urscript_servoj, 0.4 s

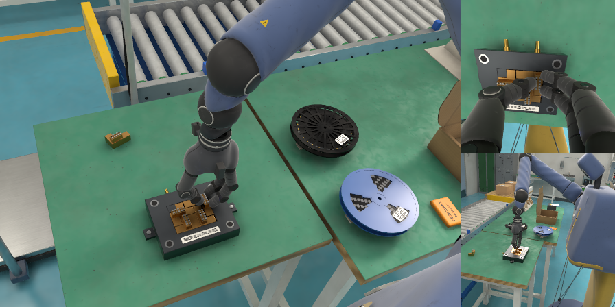R joints 120 16 -119 129 -55 10 -65, 534 25 54, 0 5 -100, -9 -99 -5, 5, tips 0 -14 176, 15 14 178, -15 14 178. Torso joints 566. Camera 84 294 805, 54 -38 -75, -48 -87 10
servoj([2.0991, 0.2829, -2.0722, 2.2577, -0.9535, 0.1710, -1.1388])
rq_move(246)
set_thumb([0.000, -0.014, 0.176])
set_index([0.015, 0.014, 0.178])
set_middle([-0.015, 0.014, 0.178])
set_torso([0.566])

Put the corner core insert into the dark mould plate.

servoj([2.0988, 0.2826, -2.0723, 2.2568, -0.9536, 0.1701, -1.1397])
rq_move(244)
set_thumb([0.000, -0.015, 0.176])
set_index([0.015, 0.016, 0.178])
set_middle([-0.015, 0.015, 0.178])
